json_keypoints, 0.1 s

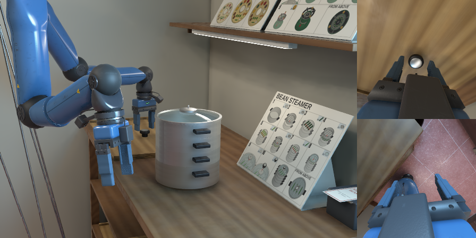R 251 -515 171, 9 -15 -98, -60 -80 7, 94. L 548 387 51, 0 0 -100, 94 35 0, 64. Base. Camera 39 -1585 559, 31 92 -23, 95 -32 1
{"right": {"points": [240.6, -496.8, 289.2, 285.0, -469.8, 166.9, 216.6, -560.6, 175.1]}, "left": {"points": [548.1, 386.7, 170.6, 587.2, 401.5, 50.6, 508.5, 372.2, 50.7]}, "base": [0.0, 0.0, 0.000]}

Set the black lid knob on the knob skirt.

{"right": {"points": [240.7, -497.0, 289.1, 285.2, -470.0, 166.8, 216.8, -560.8, 175.1]}, "left": {"points": [549.4, 384.1, 156.3, 588.6, 398.9, 36.3, 509.9, 369.7, 36.4]}}
